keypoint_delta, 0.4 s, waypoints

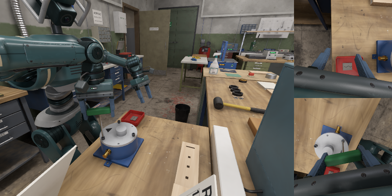R -167 250 420, 0 100 -1, -98 0 -22, 79. L -3 311 697, 34 91 -23, -55 -1 -84, 66. Base. Camera 443, 0 40 91, 100 0 0

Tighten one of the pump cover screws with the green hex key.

R501498499446501557553501444 L500500500 B500500500
